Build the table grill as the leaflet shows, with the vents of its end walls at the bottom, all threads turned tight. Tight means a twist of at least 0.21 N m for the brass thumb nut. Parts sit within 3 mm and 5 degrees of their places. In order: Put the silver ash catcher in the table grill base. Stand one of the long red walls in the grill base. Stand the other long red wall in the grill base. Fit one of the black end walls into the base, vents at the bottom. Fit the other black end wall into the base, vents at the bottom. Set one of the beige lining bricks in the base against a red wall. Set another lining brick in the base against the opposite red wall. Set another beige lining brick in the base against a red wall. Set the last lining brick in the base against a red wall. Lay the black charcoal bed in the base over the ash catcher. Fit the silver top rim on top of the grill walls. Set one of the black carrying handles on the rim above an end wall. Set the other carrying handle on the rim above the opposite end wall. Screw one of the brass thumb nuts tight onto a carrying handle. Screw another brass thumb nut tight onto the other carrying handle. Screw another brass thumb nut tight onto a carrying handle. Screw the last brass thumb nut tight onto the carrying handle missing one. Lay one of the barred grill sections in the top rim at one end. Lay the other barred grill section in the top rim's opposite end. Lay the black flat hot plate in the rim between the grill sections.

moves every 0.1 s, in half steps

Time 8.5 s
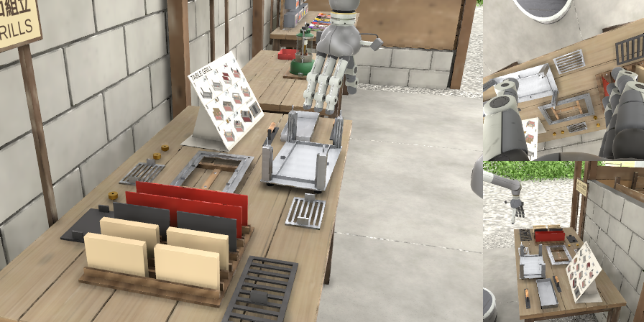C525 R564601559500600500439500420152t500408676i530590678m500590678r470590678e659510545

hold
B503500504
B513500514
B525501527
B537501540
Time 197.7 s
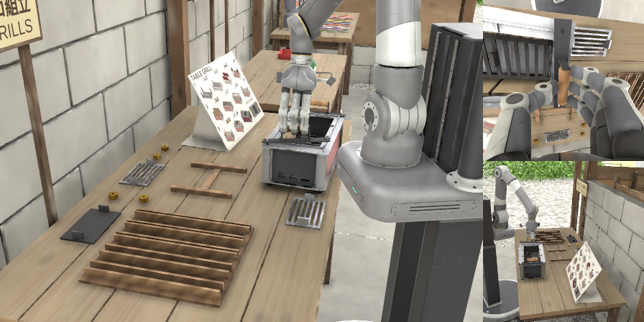C525 R543636596494598481475480405012t500481675i530517677m500517678r470517678e585507541

R499500490500512500500
R497500492500512502500
hold
hold
hold
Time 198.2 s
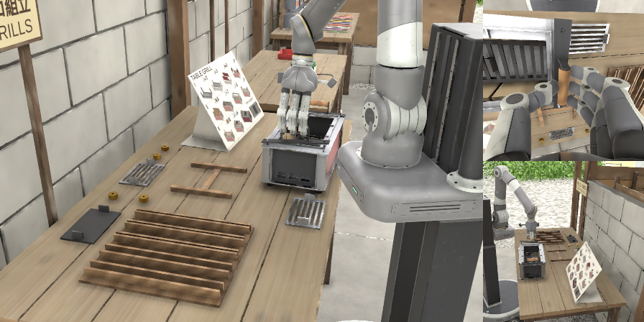C525 R543636594492598481468479408012t500481675i530517677m500517678r470517678e586507540

R504502499501500504500
R508506499503500510500
R508508497504500514500
R505508495504500514500
R504510498
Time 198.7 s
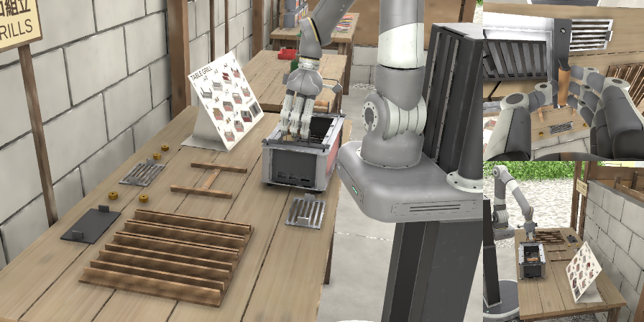C525 R544638594483597483470479407012t500481675i530517677m500517678r470517678e587506538

R502510500
R500510500
R500508500
R500504500500500502500
hold
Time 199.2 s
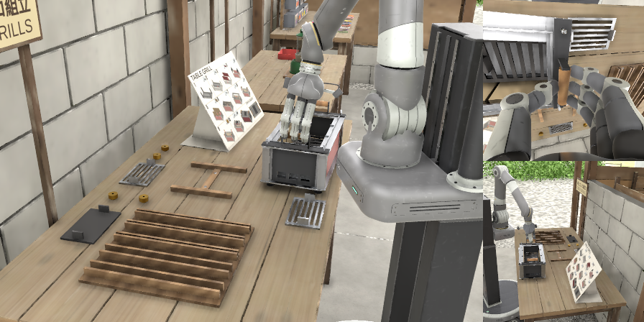C525 R544641594482597484470479407012t500481675i530517677m500517678r470517678e587507539

hold
Rt500520491i500490497m500488496r500489496
Rt500507498i500496499m500496499r500496499
R500496500t500499500i500501500m500501500r500501500
Rt500498500i500502500m500502500r500502500
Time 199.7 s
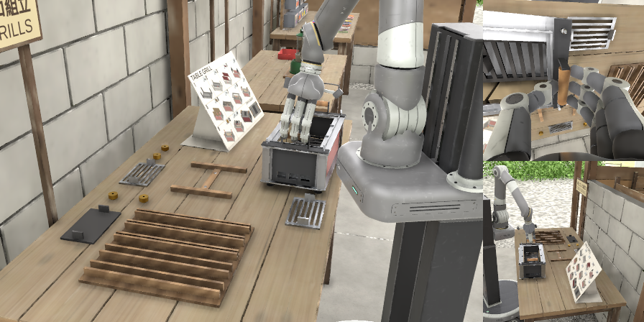C525 R544640594482597484470479407015t500480676i530518678m500518678r470518678e587507539

R500496500t500497500i500503500m500503500r500503500
Rt500497500i500504500m500504500r500504500
Rt500492500i500507500m500508500r500508500
Rt500493500
Ri500505500r500505500
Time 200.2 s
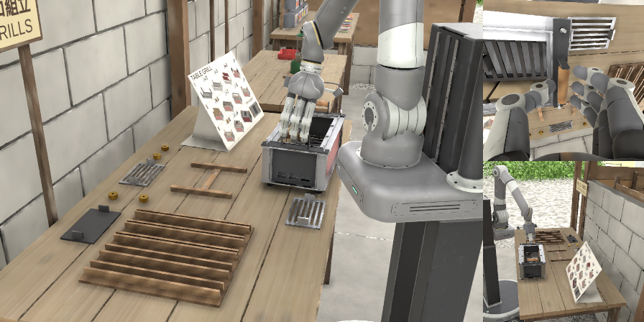C525 R544640594482597484470479407029t500473676i530525678m500526678r470525678e587507539

hold
R502498498
R502486498
R504472499
R504464499
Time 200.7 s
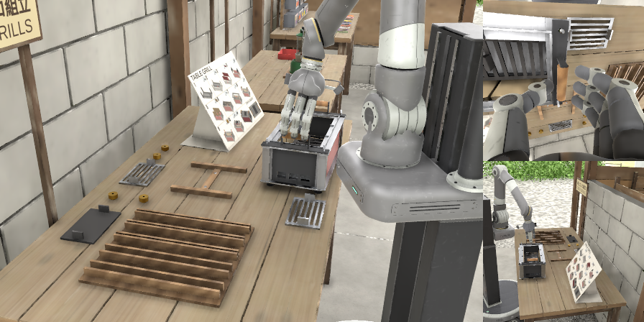C525 R544637594481597484470479407033t500470676i530527678m500527678r470527678e588506536

R504468498
R502480500
hold
hold
hold
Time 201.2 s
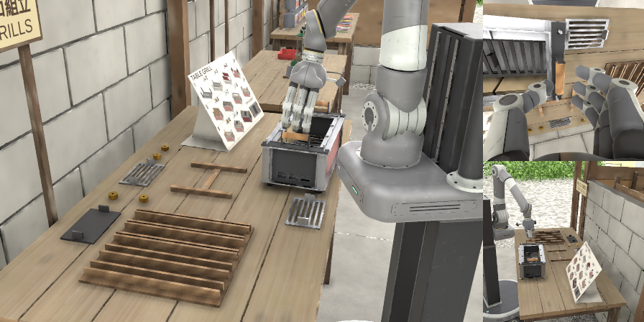C525 R545632593482597484470479407033t500470676i530527678m500527678r470527678e589506532

Ri500501500r500501500
Rt500491504i500515504m500509503r500514503
Rt500470506i500545504m500529505r500545504
Rt500450504i500576490m500548503r500576491
Rt500448497i500571482m500547498r500572482
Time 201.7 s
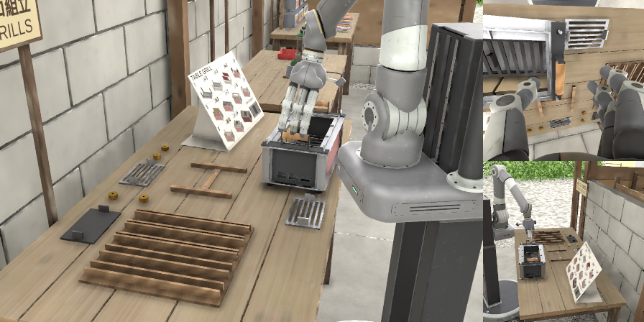C525 R545632593482597484470479407105t500436683i530587679m500564684r470586679e589506532

Ri500545481m500536494r500545481
Rt500480494r500517489
Rt500489496i500508494r500513490
Rt500495498i500508493r500511492
R496498499t500502499i500512490m500496500
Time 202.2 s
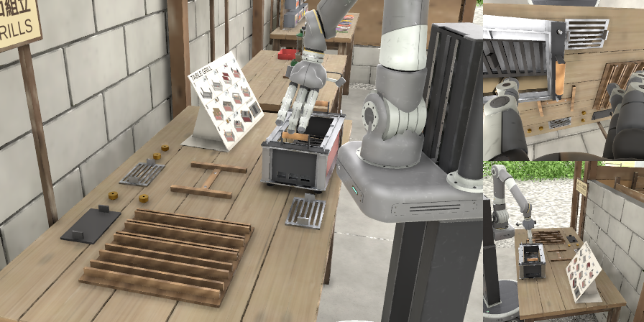C525 R545632593482597484470479407152t500408676i530616664m500590678r470624658e589506532

R479490497500502498500t500511500i500509492m500488500
R457486493502504498500t500511500m500488500
R424500488502508498500t500510499m500489499
R395518483502512498500t500508499m500489499
R381530483501514496500t500507499m500489500
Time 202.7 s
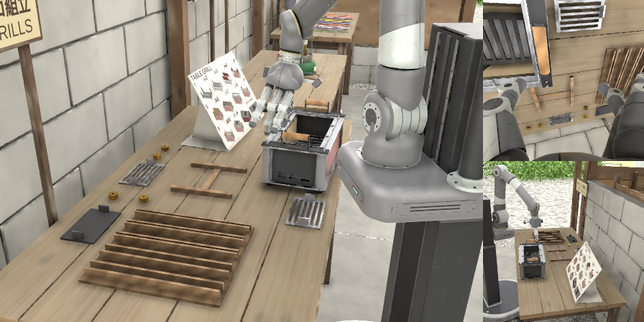C525 R526633590483598486463481409124t500423676i530621660m500571678r470623658e586506536

R379534481501514496500t500506499m500488500
R378534479503516496500t500507500m500487500e454514564
R378532479503518496500t500508500m500488500
R378532479504518498500t500509500m500488500
R378534479504516498500t500509500m500488500
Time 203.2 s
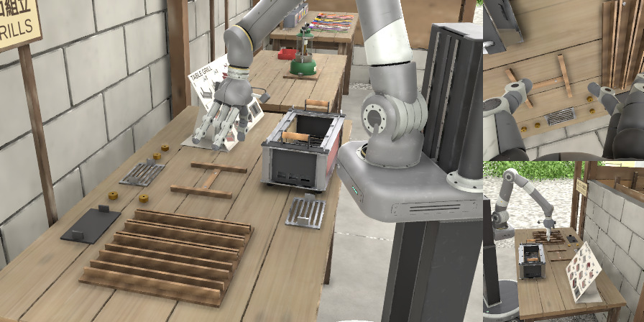C525 R492642585488599491448485416095t500434676i530621660m500553678r470623658e571511553

R378534479501518496500t500509500m500488500
R377534482501518496500t500509500m500488500
R377534482503518496500t500510500m500488500
R379536481503518496500t500510500m500488500
R379536481501516496500t500510500m500495500
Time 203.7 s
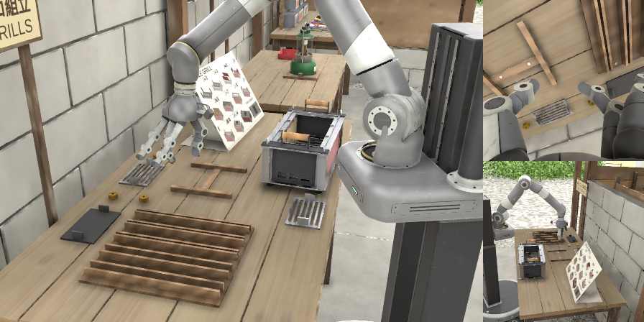C525 R459652579492600494433490426064t500447676i530621660m500535678r470623658e545525561

R381540483502514498500t500511500m500495500
R387550484502514498500t500512500m500497500
R399560485502512498500t500512500m500497500
R432562491502508500500t500512500
R467556498502506500500t500503499i500503497m500494499r500501499
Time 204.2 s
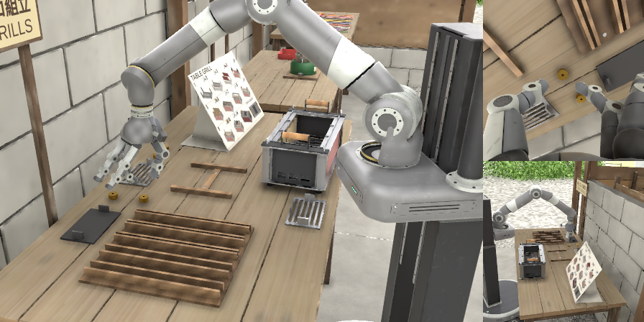C525 R434666575496600495425494434045t500463676i530621660m500531678r470623658e521545561

R490530501t500511497i500501499m500481494r500498501
R498510502t500503500i500504497m500498500r500502498
Rt500511498i500502498m500491497r500500499
Rt500500501i500504496m500511503r500503497
Rr500505496
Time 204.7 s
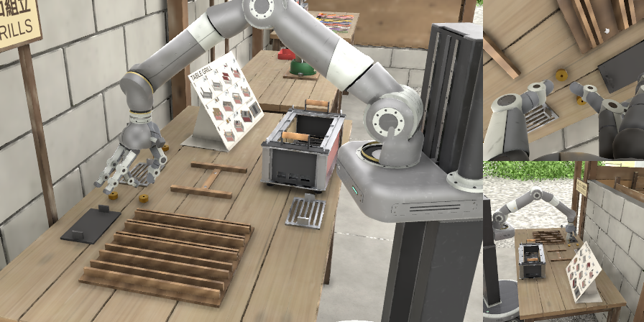C525 R433669575495600496425494434031t500470675i530623658m500524677r470618663e519548561

R500500500r500508493
Rr500505496
Rr500503497
hold
hold
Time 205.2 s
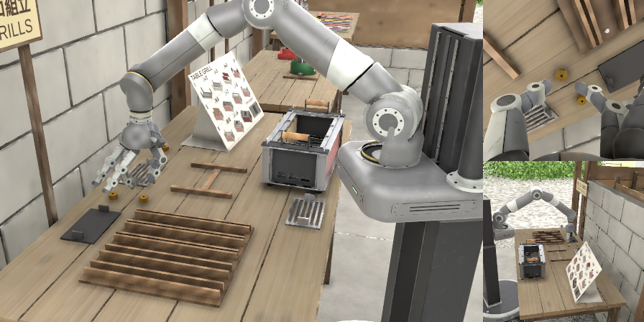C525 R433669575495600496425493434039t500468676i530624657m500530678r470624657e519548561

R500518500500502500500
R500536500500504500500
R500546500500506500500
R500544500500506502500
R500538500500504502500
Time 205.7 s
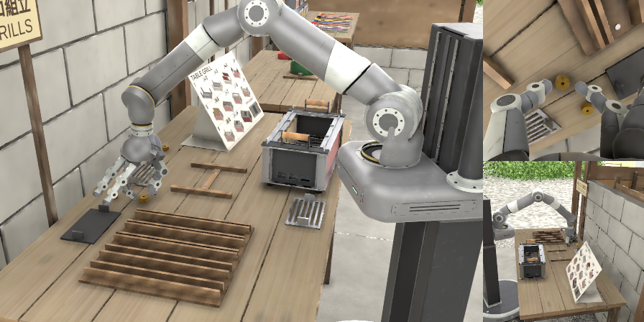C525 R433679575495600496422493438039t500468676i530624657m500531678r470624657e516552562

R500526500
R500514498
R500504498
hold
hold
Rt500507500m500492500
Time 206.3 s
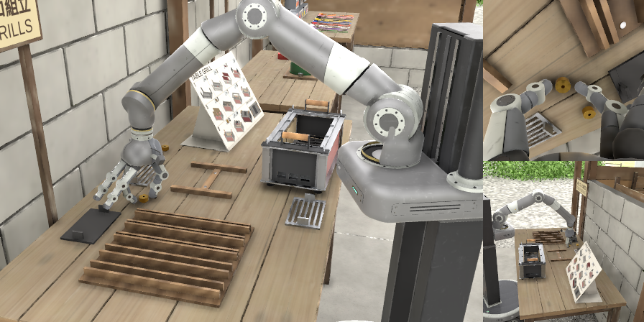C525 R433681575495600496422494438039t500468675i530624657m500530678r470624657e515554562

R500504500498500500500t500511500m500488500
R500504498m500488500
R500504498t500510500m500495500
Rt500499500
Rt500509496i500497503m500483493r500497503
Rt500519492i500493506m500467484r500493506
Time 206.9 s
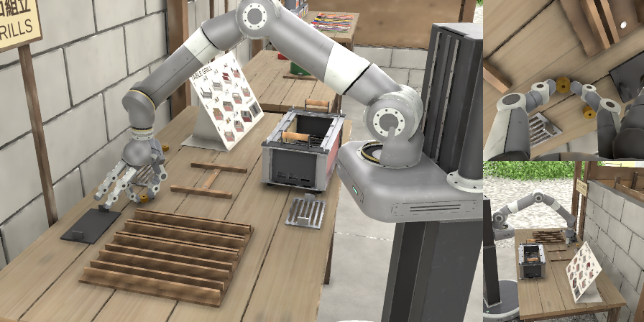C525 R433681575495600496422493438021t500475676i530624657m500520678r470624657e515554562

Rt500528487i500493506m500458476r500493506
Ri500492506m500460478r500492506
Rt500528488i500492506r500492506
Ri500492506m500460478r500492506
Rt500527488i500492505r500492505
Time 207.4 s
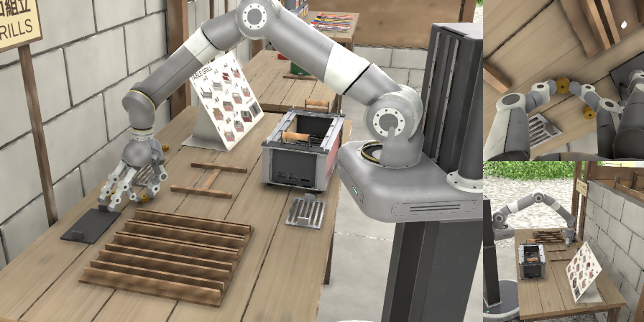C525 R433681575495600496422493438019t500477675i530612667m500519677r470612667e515554562

Ri500492505r500492505
R502490500i500492505r500492505
R509468505500498500500i500492505r500492504
R529450524500496500500
R559448553500494500500
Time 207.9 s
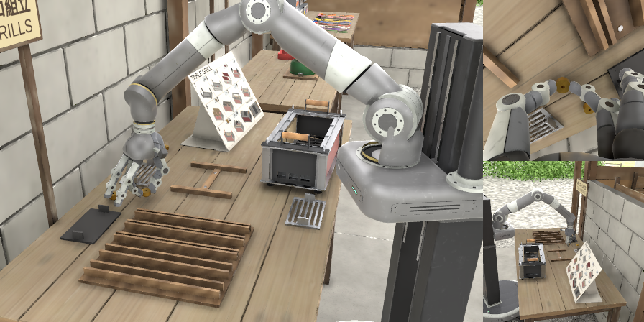C525 R436675577495600496423493437019t500477675i530600674m500519677r470600674e518549563

R582454574498492500500r500495502
R591460581498490500500
R593464581500488500500
R591464579500488498500
R591464581500488498500
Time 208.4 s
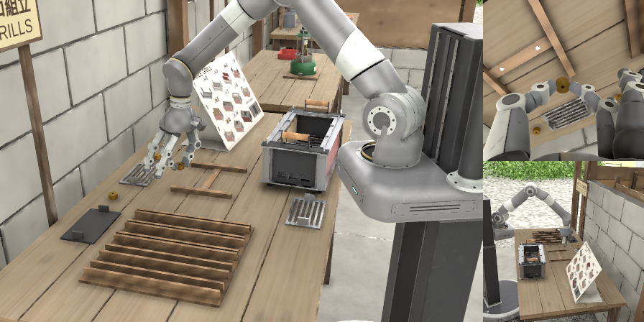C525 R460664599495600495430493429019t500477675i530599675m500519677r470595676e537536572

R593464583500486498500
R593464581500486498500
R591466581500486498500
R591466581500486498500
R591466581500486500500
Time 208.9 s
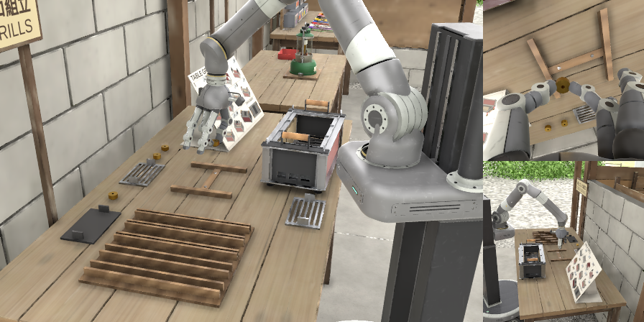C525 R486654622496600494440493420019t500477675i530599675m500519677r470595676e554529579

R593464581500484500500
R593464581500484498500
R591466581500486498500
R591466581500486498500
R591464581500486500500
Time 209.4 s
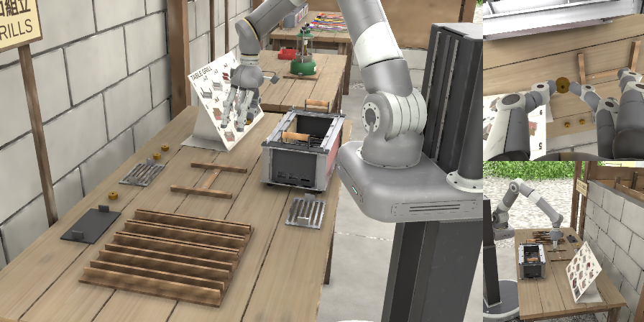C525 R511645644497600493453493412019t500477675i530599675m500519677r470595676e568526583

R591466581500488500500
R591466581502488498500
R591466579502488498500
R591466579500490500500
R591470579500490500500
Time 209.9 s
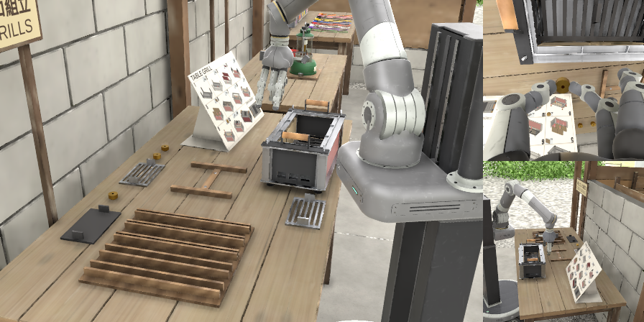C525 R537635667497600493463493407019t500477675i530599675m500519677r470595676e578528589

R577484567500492498500
R554506545500494498500
R530514526
R511508511502500500500
hold
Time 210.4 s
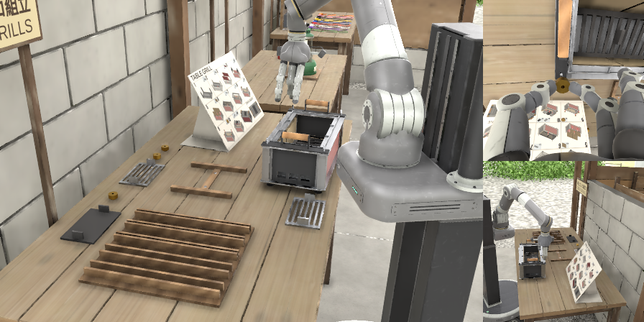C525 R550635679498600493468492406019t500477675i530599675m500519677r470595676e583533596

hold
hold
R500500500
R500502500
R500514500
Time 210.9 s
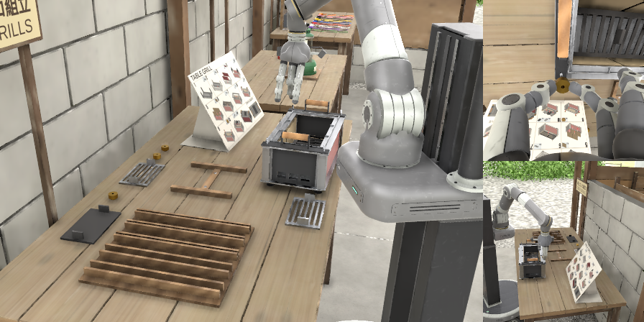C525 R550635678498600493468493406019t500477675i530599675m500519677r470595676e583533595

R500526500
R500532500
R500528500
R500516500
hold
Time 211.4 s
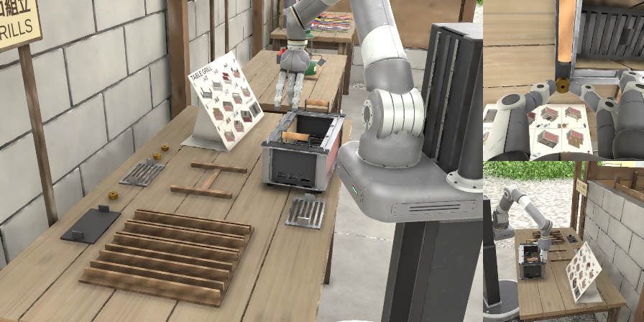C525 R550642679498600493468493406019t500477675i530599675m500519677r470595676e582535597

R500500498502500502500
hold
R500498500500500500500
hold
hold
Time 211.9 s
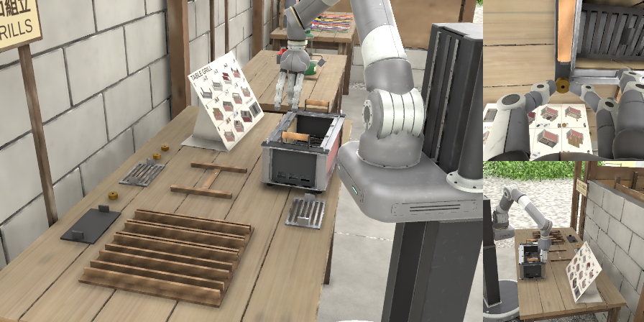C525 R549642678497600494468493406019t500477675i530599675m500519677r470595676e583535597

R500508500t500521492m500469485
R500516500t500507498m500489496
R500514500t500499500m500501500
Rt500498500m500502500
Rt500497500m500502500
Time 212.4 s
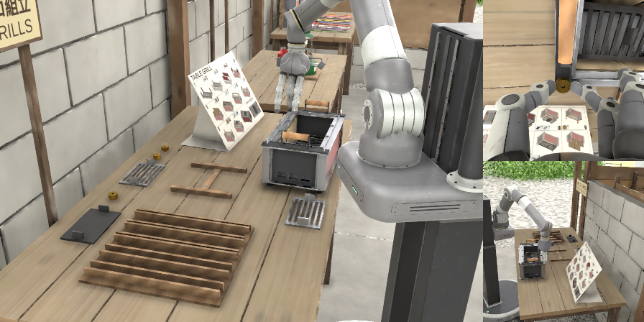C525 R550644678497600494468493406024t500474675i530599675m500522678r470595676e582535598

R504500499t500497500m500502500
R515500494t500497500e514494496
R528500494t500499500e517492494
R530498512i500510494m500503500r500511494e513504504
R520498530i500515491m500503500r500517491e506518517
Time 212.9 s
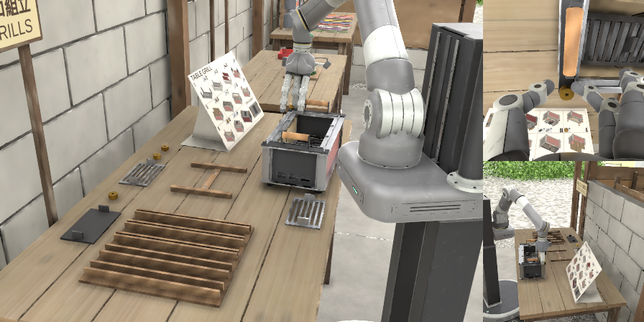C525 R555644680497600494468493406030t500472675i530604672m500526678r470600673e585535598

R501502520500500498500t500499501i500519487m500503500r500517490e498514514
R480502503i500511492r500514491
R466500502i500507494m500496499r500510493
R461500511m500495499r500506496
R469500522m500493499
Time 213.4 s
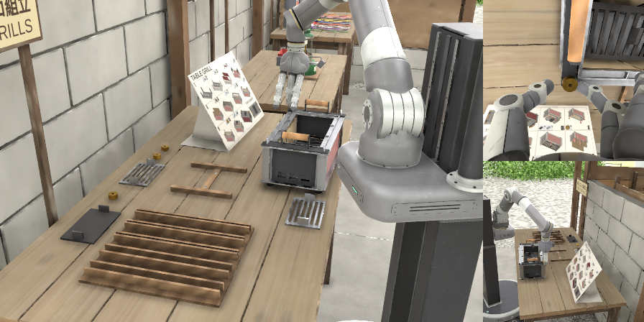C525 R549644682498600493468493406038t500471676i530620661m500533679r470619662e583538600

R478500519m500491498
R477500477m500490498
R474500437m500490498
R492496451i500501499m500497500r500501499
R519498488i500503498m500502501r500503497
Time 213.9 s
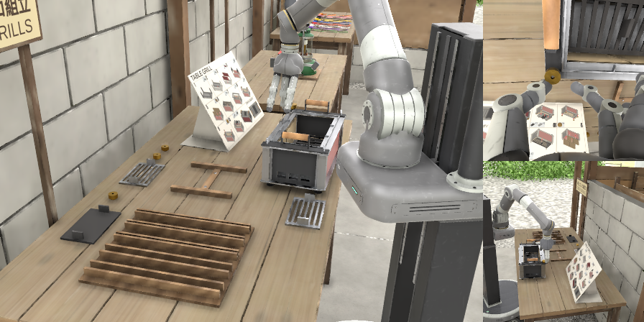C525 R544644676498600495468494405033t500467677i530621660m500523677r470620661e581534597

R536502499t500504499m500504501
R541500489i500501499
R531500474t500506498
R521500477t500508498
R521500520t500509498
